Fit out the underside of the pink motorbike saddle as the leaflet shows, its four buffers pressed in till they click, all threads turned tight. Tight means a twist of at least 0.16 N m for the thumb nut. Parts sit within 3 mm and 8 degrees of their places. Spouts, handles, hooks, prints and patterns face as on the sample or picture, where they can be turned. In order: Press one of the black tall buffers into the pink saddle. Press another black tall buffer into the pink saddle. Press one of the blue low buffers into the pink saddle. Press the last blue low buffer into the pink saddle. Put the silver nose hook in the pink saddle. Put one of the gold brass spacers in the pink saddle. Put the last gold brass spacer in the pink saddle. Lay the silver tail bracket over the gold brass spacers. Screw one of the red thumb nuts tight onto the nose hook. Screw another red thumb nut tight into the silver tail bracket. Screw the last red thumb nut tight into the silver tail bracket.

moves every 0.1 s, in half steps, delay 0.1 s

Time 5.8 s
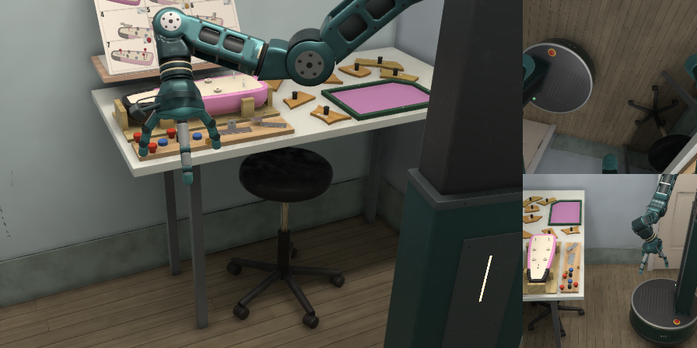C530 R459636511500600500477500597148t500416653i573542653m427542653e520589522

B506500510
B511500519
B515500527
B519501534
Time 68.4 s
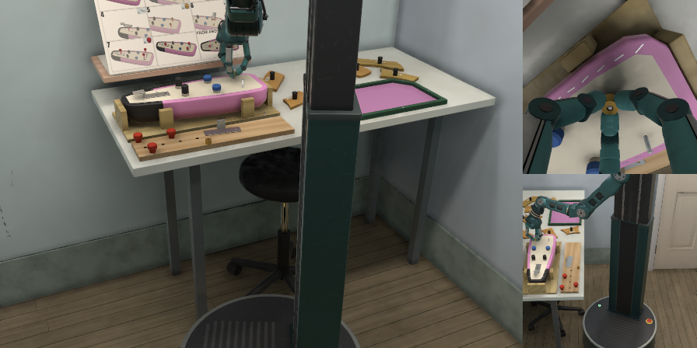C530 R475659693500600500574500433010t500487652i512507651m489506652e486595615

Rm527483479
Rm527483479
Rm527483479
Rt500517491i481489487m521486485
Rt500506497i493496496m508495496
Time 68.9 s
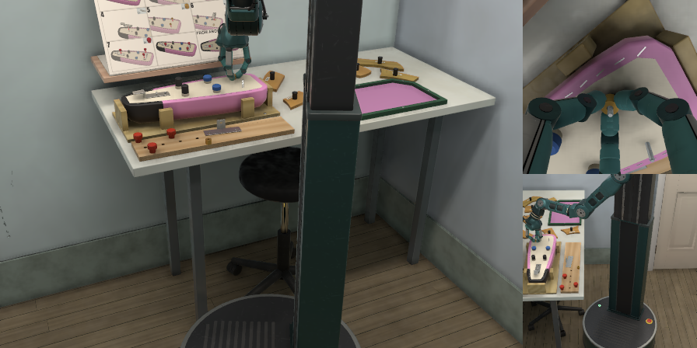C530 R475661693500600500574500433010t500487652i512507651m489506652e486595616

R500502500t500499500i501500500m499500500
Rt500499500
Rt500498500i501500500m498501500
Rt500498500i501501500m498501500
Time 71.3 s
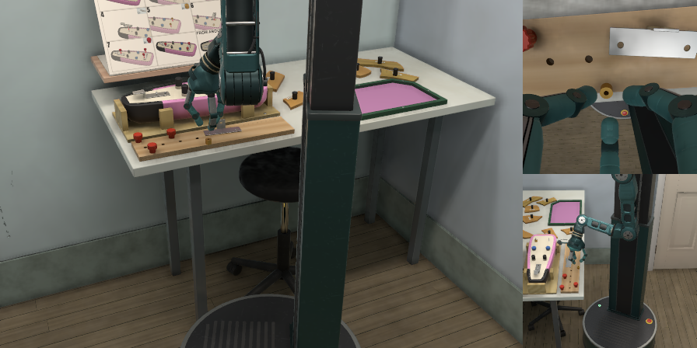C530 R462667618500600501598500482031t500477652i520512652m479512652e486613550

hold
hold
hold
R500514500
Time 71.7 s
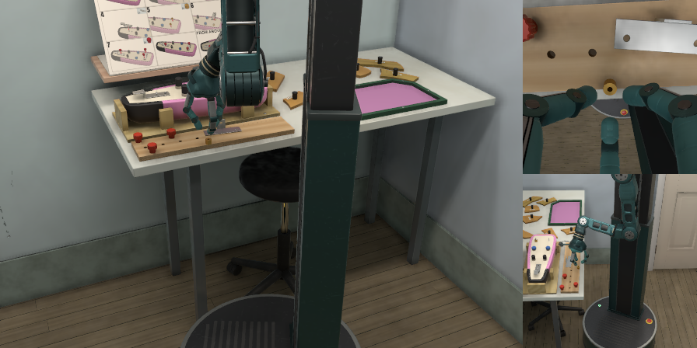C530 R461668616500600500599500484031t500477652i520512652m479512652e487612548

R498528501
R498532501
R501532502t500502500i498499500m502499500
R501528502t500504500i497498500m504498500
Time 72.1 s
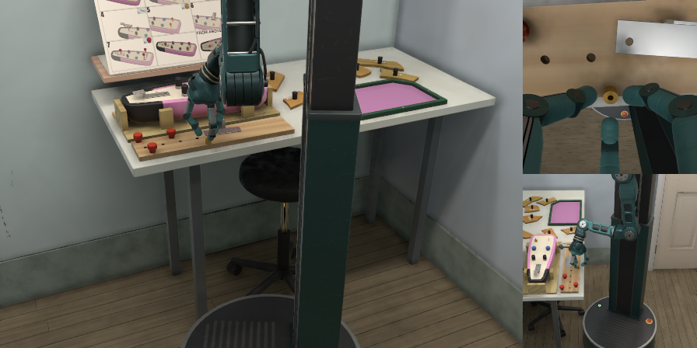C530 R461674616500600500599500484031t500477652i520512652m479512652e487613548

R500522500t500504500
R499512498t500504500i496498500m504498500
Rt500504500i496498500m504498500
Rt500504500m504498500
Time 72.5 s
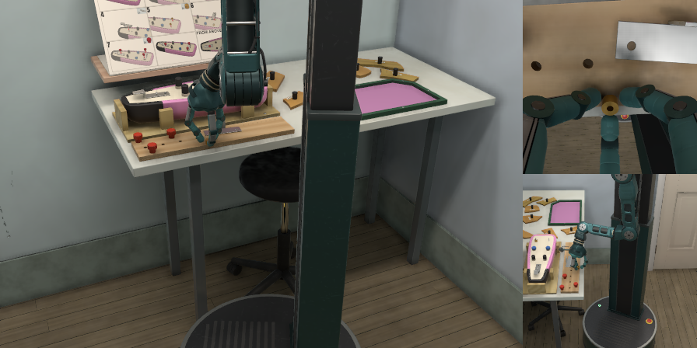C530 R461678616500600500599500484021t500482652i517510652m483510652e487613549

R500500500t500504500i496498500m504498500
Rt500504500i496498500m504498500
Rt500505500i496498500m504498500
Rt500506497i492496496m508495496
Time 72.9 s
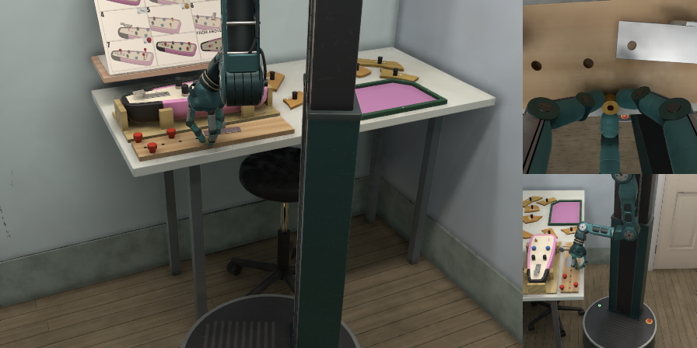C530 R461678616500600500599500484014t500485653i514508653m486508653e487613548

Rt500517489i478487484m523487484
R502500504t500527481i466481470m534480470
R507488519t500529480i465480468m536479467
R513476536i466480469m535480468
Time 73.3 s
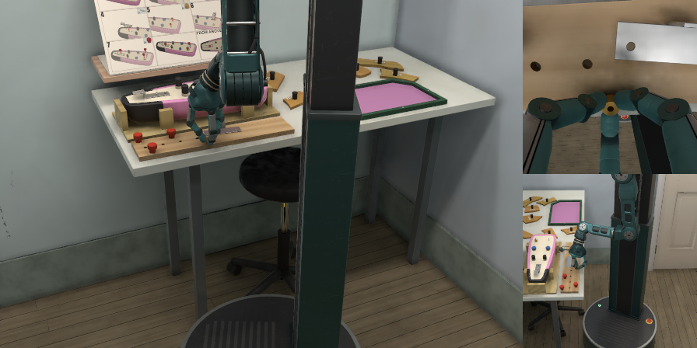C530 R462678617500600500599500484010t500488651i512507651m488507652e487613549

R522466563i466481470
R530458583
R534456592499500498500
R534456592
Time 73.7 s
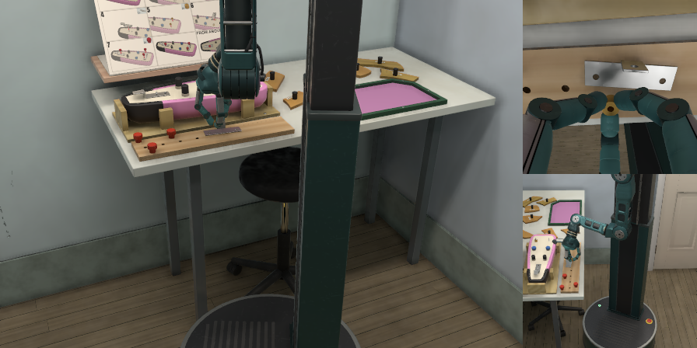C530 R467670631500600500599500484009t500488651i512507651m488507651e485614560

R534456592
R534456592
R534456592
R534454592
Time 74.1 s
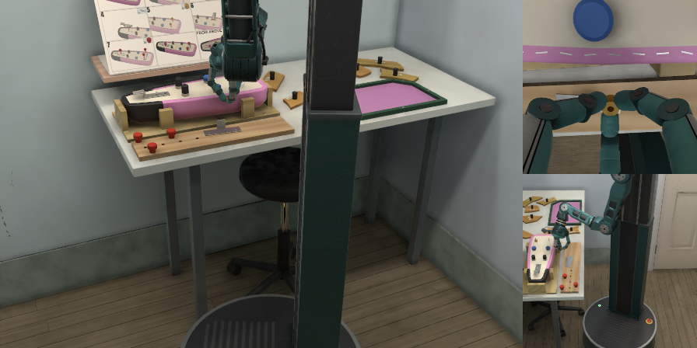C530 R474660652500600500599500484009t500488651i512507651m488507651e486612581

R533456591
R532458587
R525468568
R516478546
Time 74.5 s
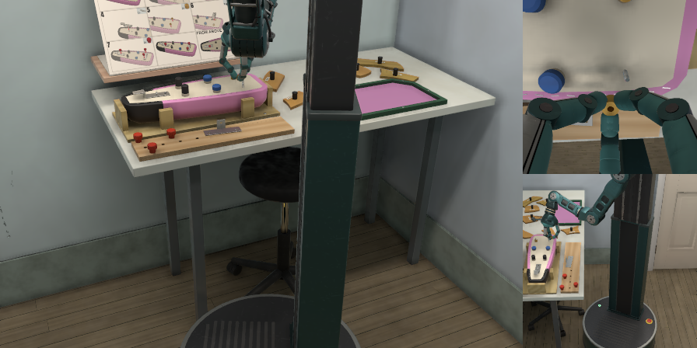C530 R481651671500600499599500484009t500488651i512507651m488507651e490604601

R509488522
hold
hold
hold
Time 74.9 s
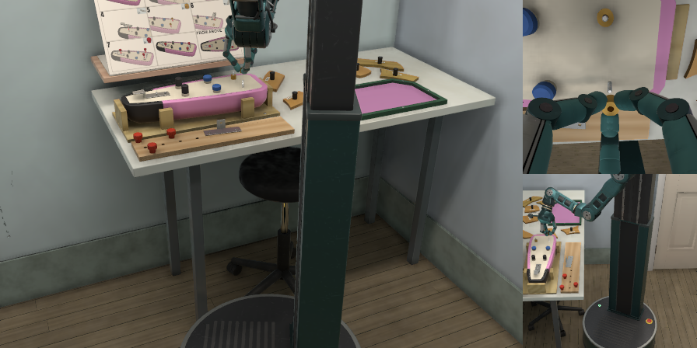C530 R483649675500600500599500484009t500488651i512507651m488507651e491600608

R499516498
R499532498
R499530498
R500520500
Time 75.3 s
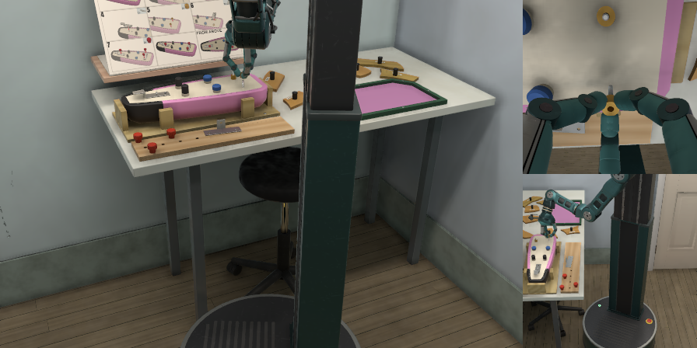C530 R483654675500600500599500484009t500488651i512507651m488507651e491601607

R500520500
R500524500
R500524500
R500522500
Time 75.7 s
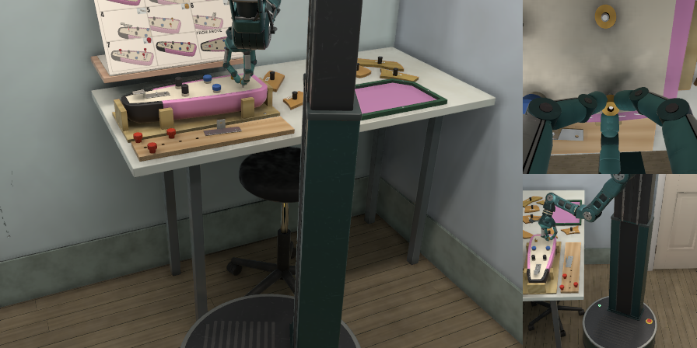C530 R483658675500600500599500484009t500488651i512507651m488507651e491601607

R499514498
hold
R500500500
hold
Rt500521487i473485479m528484478
R500500500t500508496i490494494m511494494
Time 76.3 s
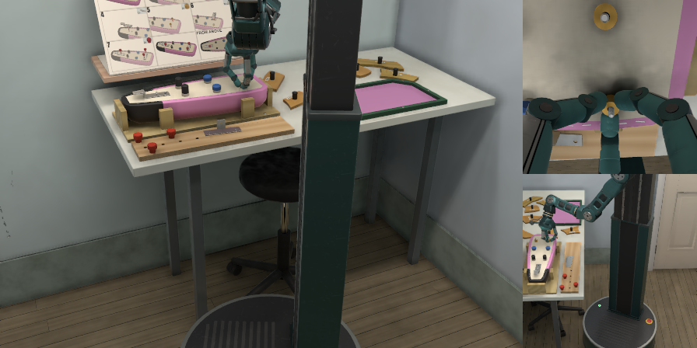C530 R483661675500600500599500484009t500488651i512507651m488507651e491601607

R500502500t500499500i501500500m499500500
Rt500499500
Rt500498500i501501500m499501500
Rt500498500i501501500m498501500
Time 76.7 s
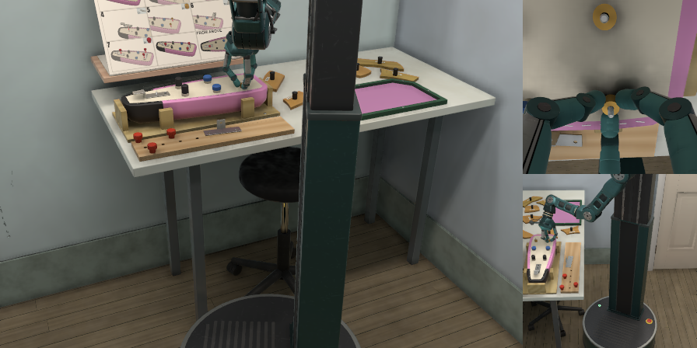C530 R483661675500600500599500484014t500486652i514508652m487508652e491601607

R499500498t500494500i504503500m495503500
R499484494501504502500t500492500i507504500m492504500
R498466487501510502500t500493501
R494464470500526500500i503502501m497502501
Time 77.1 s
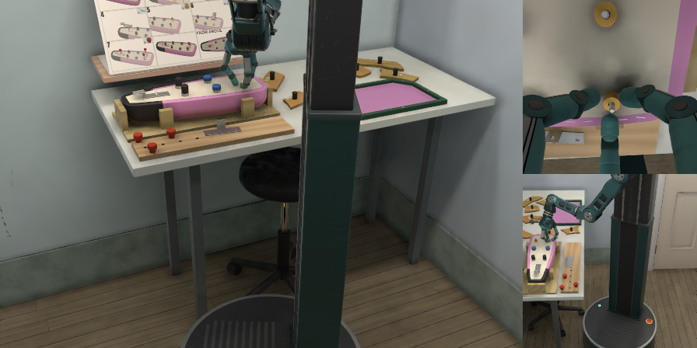C530 R483659674500600500598501481026t500479652i518511652m482511652e491601606

R489476450498544501500t500502501i499499501m502499501
R485494434497558504500t500504501i497498501
R485508425497564504500t500503499i497498499m503498499
R484522421497568504500t500513494i484491492m515491492
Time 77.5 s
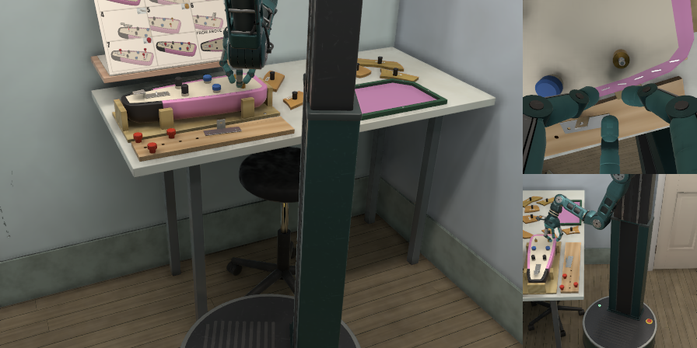C530 R480655663498600499586501449025t500480653i519511653m482511653e489608593

R484530421497570504500t500501500i499499500m501499500
R484536421495568504500t500498501
R485538425495566503500t500494503
R488534439496554502500
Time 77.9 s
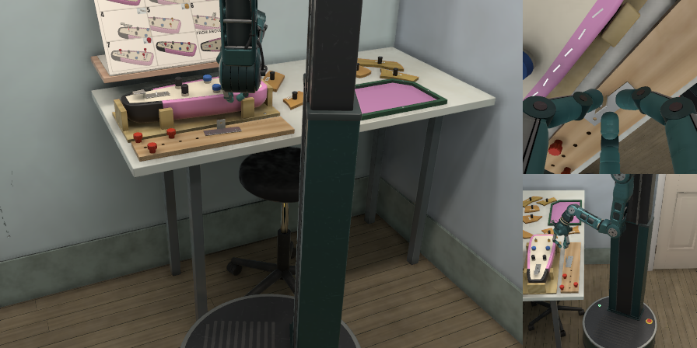C530 R477661646495600498550501413018t500482652i515509652m485509652e486613569

R490524458498536501500
R494514478498518501500
hold
hold
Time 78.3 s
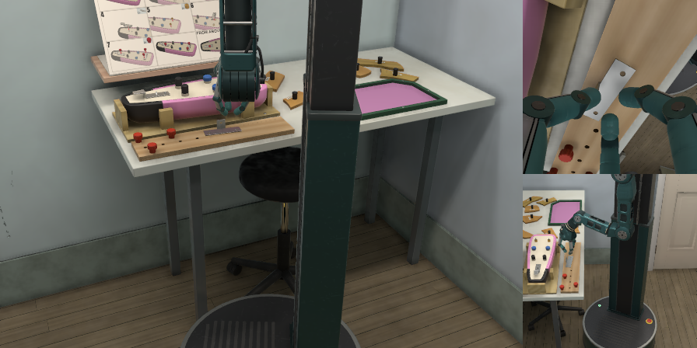C530 R475666638494600499528500404022t500481652i517510652m484510652e485613556

R501500502500500500500
R498500501
R488506499497500504500
R478512500497500508500
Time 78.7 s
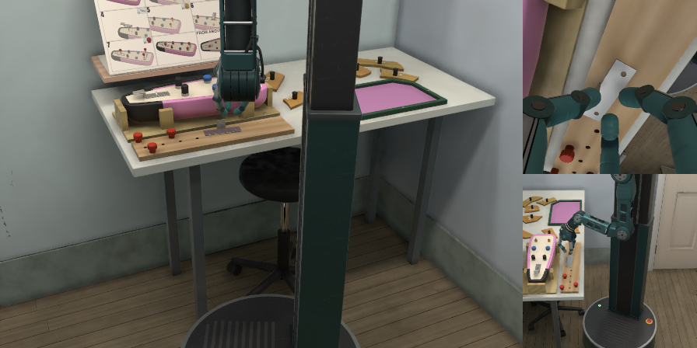C530 R475666638493600498528500404022t500481652i517510652m484510652e485613556

R474518502497498508500
R474522502497498508500
R483524502
R493526499499500503500t500503500i498499500m502499500
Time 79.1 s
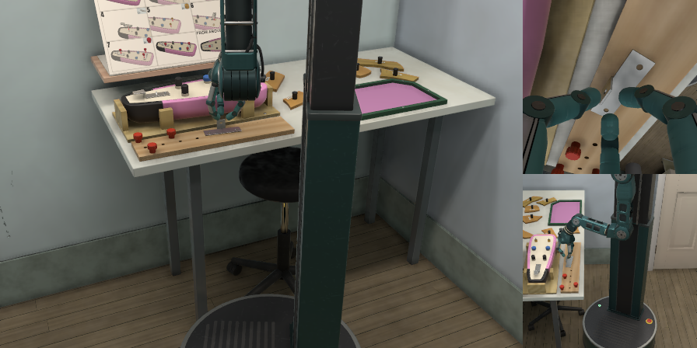C530 R469670638487599496529500404022t500481652i517510652m484510652e485614558

R499526498t500505500i496498500m504498500
R502522499t500505500i496497500
R502512499t500505500i495497500m504497500
Rt500505500i495497500m504497500
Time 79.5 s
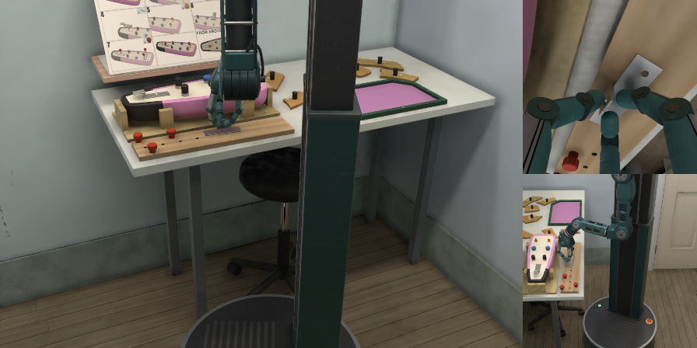C530 R469675638487599495529499404014t500486653i513508653m487508652e485614558

R500500500t500505500i495497500m504497500
Rt500505500i495497500m505497500
Rt500500499i499500500m505497500
Ri500500499m506497499
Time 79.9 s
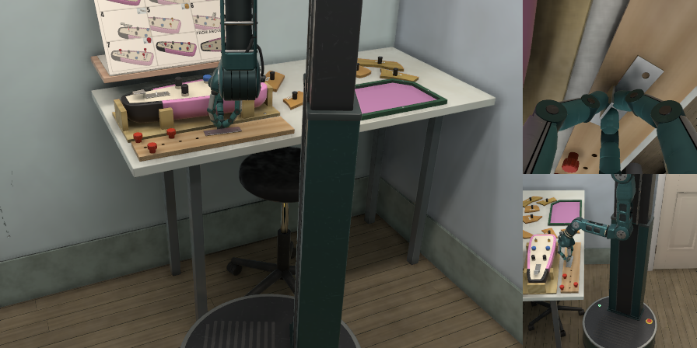C530 R469675638487599496529500404005t500489653i509505654m490506653e485614558

Rt500508496i491495495m508495495
Rt500521489i476486484m521488484
R500498500t500531481i466480471m531482471
R500486500t500533477i465479466m534480466
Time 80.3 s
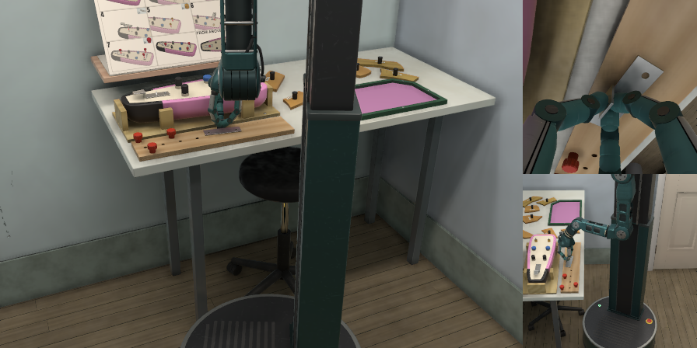C530 R469675638487599496529500404000t500490652i506503652m494503652e485614558

R500474500i466480467
R500470500i466480466m534481466
R500472500
R500482500
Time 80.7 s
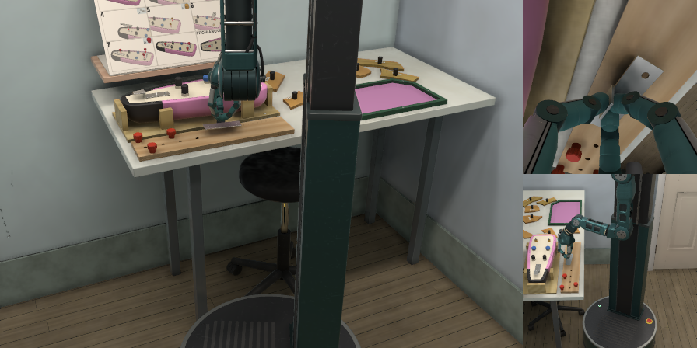C530 R469670638487599496529500404000t500491652i505503651m495503651e485614558

hold
hold
hold
R501476502503494501500
R501452506507484501500
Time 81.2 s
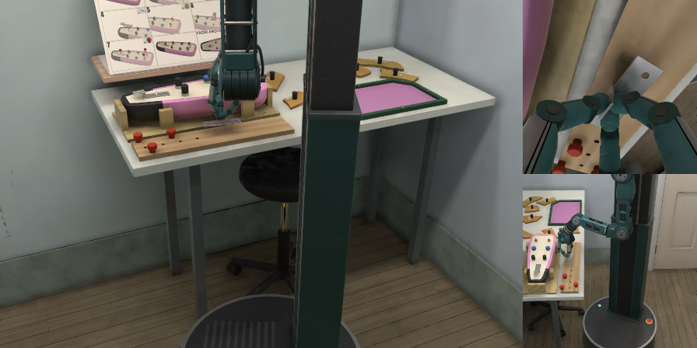C530 R469669638487599496529500404000t500491652i505503651m495503651e485614558

R503444514513468500500
R504446522520452499500
R506454526523444497500
R504466527525442497500
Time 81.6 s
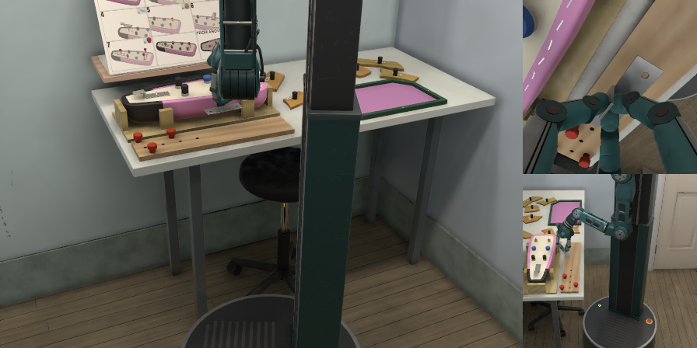C530 R469658641487599502550509414000t500491652i505503651m495503651e485614560

R503474525526442494500
R503480525528442493500
R506482526529442490500
R506484526528444489500
